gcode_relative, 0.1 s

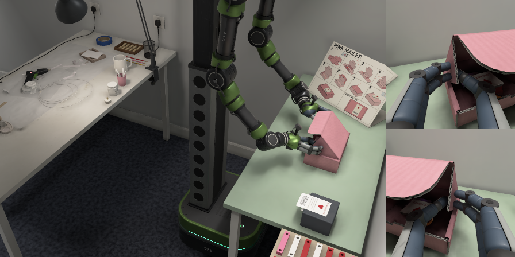R 444 -102 903, 96 23 -17, 26 -96 14, 8, tips 0 -12 145, 12 15 145, -12 11 146. L 449 106 905, 95 -27 -16, -29 -95 -13, 0, tips 0 11 144, 12 -7 145, -12 -4 144. Base. Camera 598 -1575 2052, -37 71 -60, 89 46 0

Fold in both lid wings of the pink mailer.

T1 G91 G1 X-1.7 Y0.1 Z0.4 A0.0 B0.0 C0.0 S45.0
T1 M100 (thumb) 0.0 -8.2 0.0
T1 M100 (index) 0.0 8.3 0.1
T1 M100 (middle) 0.0 9.0 0.0
